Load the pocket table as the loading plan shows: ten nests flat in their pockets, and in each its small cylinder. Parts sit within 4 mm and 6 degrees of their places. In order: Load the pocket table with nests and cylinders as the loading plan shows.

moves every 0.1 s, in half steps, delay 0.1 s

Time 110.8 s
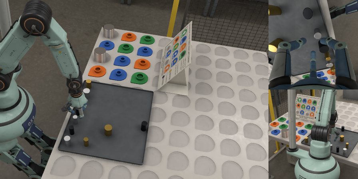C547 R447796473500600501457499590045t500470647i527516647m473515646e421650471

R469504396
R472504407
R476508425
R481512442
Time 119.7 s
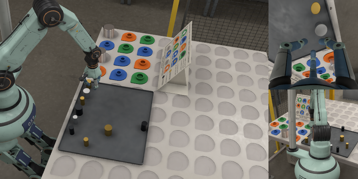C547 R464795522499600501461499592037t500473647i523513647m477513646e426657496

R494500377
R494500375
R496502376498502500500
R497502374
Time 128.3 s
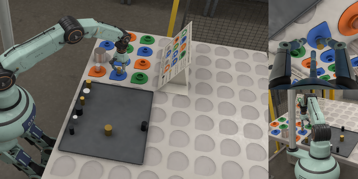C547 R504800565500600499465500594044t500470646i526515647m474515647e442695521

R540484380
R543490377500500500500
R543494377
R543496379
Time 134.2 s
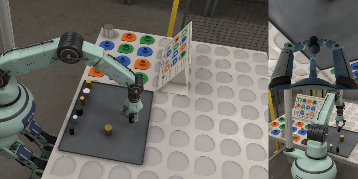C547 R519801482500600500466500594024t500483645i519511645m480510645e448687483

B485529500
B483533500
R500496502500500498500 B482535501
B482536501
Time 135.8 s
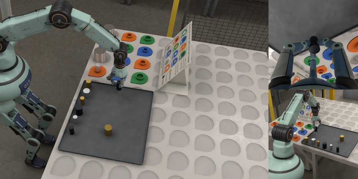C547 R500800539500600500466500594025t500483645i519510645m480511645e430686539

hold
B500502500
B503504500
B506509500
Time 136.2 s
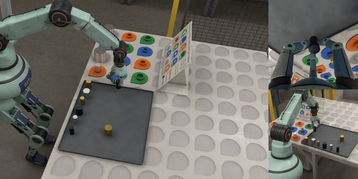C547 R500800540500600500466500594025t500483645i519510645m481511645e430686541

B509514500
B512519500
B515523499
B518526499
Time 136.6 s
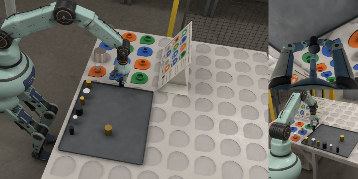C547 R506800547500600500466500594025t500483645i519510645m481511645e436686548

B519528500
B521531500
B523534500
B524535499
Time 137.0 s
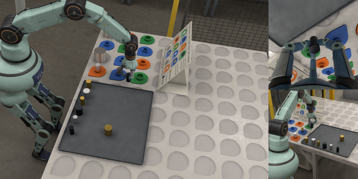C547 R518800559500600500466500594025t500483645i519510645m481511645e447686560

B525536499
B525537499
B525538500
B525537500
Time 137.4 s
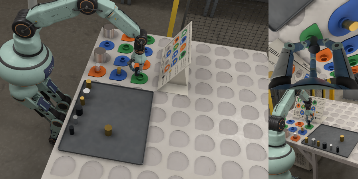C547 R531800573500600500466500594025t500483645i519510645m481511645e460686574

B524536500
Rm530483479 B523534499
B522532499
B520529500
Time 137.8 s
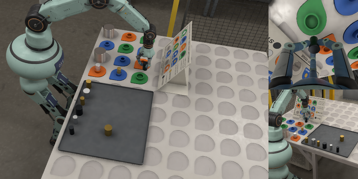C547 R544800586500600500466500594025t500482645i519510645m480510645e473686587

B518526500
B515523500
B513519500
B510515500
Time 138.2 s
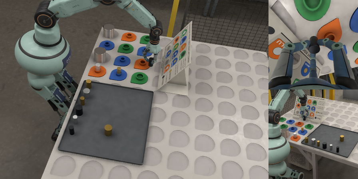C547 R552800595500600500466500594025t500482645i519510645m480510645e481686596

B507510500
B504506500
hold
hold
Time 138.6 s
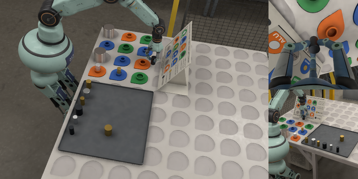C547 R555801598500600500466500594025t500482645i519510645m480510645e484686599

R497492505
R493488513
R485486529
R477486548
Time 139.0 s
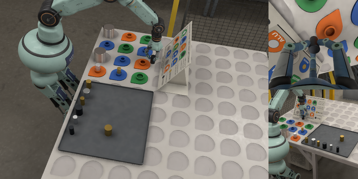C547 R553799601500600500466500594025t500482645i519510645m480510645e483684600

R468488566t500520490
R460490583
R453492596
R448492607
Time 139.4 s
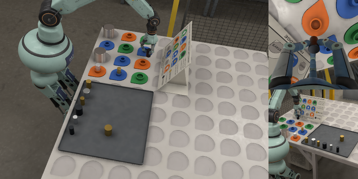C547 R544797618501600500466500594025t500482646i519509645m481510645e479677609

R447494613
R447496613
R446498611
R445498612502498500500
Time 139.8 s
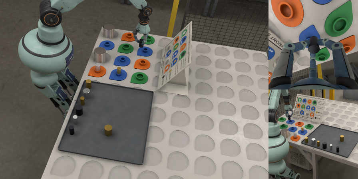C547 R532797643501600500466501594025t500482646i519509645m481510645e473673621

R448500609
R448502607
R453504596
R460504585
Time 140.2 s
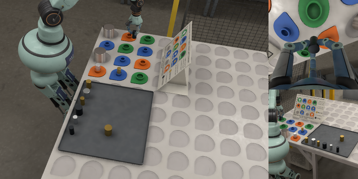C547 R521797666501600500466501594025t500482646i519509645m481510645e469673633

R468506566
R476508552
R484510533
R492508517
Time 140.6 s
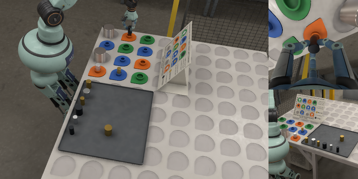C547 R515800677501600500466500594025t500482646i519509645m481510645e467675639

hold
R500498502
R500498500
hold
R500500500
R502508500499500504500
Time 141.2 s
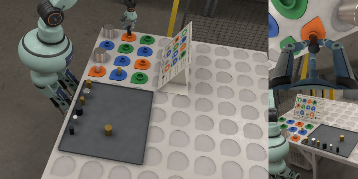C547 R515800678500600500466500594025t500482646i519509645m481510645e467675640

R504518499
R504520499500500502500
R500518500
R500518500
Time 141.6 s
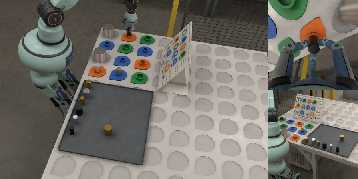C547 R515804678498600500466500594025t500482646i519509645m481510645e469679641

R500524500t500516492i477486486m523487486
R500526502t500506498i491496497m508496497
R500514502t500499500i501501501m499501501
R498504500t500497500i502502500m497502500
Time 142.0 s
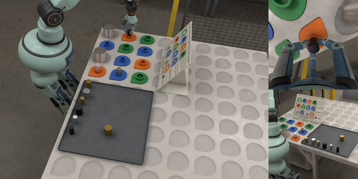C547 R515809678498600499466500594026t500480646i520509646m480509645e470681642

Rt500496500i504503500m496503500
Rt500491500i506505500m494505500
Ri504504501m494505501
Rt500495500m498502501
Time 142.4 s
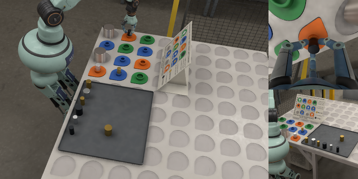C547 R515809678498600500466500594039t500473646i525513646m475513646e470682642

R500498500
R500490500
R499478498m501500500
R493462484500504500500
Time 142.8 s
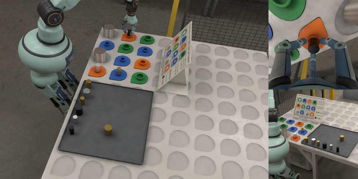C547 R515808678498600500466500594043t500470646i526514647m474514646e469680641

R487450466500510500500t500495500i504503500m496503500
R475448439500520502500
R465456414500528502500t500496500
R458468400498534500500
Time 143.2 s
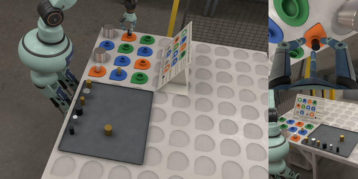C547 R511798668498600500476500597051t500466646i529517647m471517647e465668633

R454480391498536500500
R454490389498536501500
R454494389498538501500
R454498389498538500500
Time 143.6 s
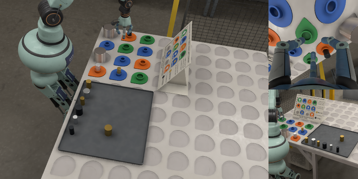C547 R502794644499600500503500600053t500466646i530517647m470517647e459657619

R456502389500536500500
R456502389500536502500
R454502389498536501500
R452502388498536500500
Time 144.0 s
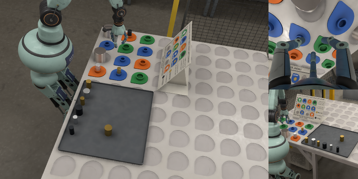C547 R492794620499600501531500595053t500466646i530517647m470517647e456652607

R453502386498538500500
R454500389498538501500
R456502389498536501500
R456502387498536500500
